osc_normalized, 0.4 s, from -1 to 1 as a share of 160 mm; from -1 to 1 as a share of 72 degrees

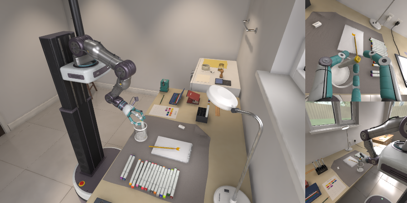R 417 -51 153, 87 -13 -47, -18 -98 -6, 36, tips 0 -25 123, 21 12 123, -21 12 123. Camera 765 -816 795, -29 80 -52, 94 33 -2

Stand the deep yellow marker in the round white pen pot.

[-0.014, -0.204, 0.215, -0.156, 0.236, 0.073, 0.65, 0.000, 0.023, -0.007, -0.038, -0.025, -0.014, 0.029, -0.017, -0.014]
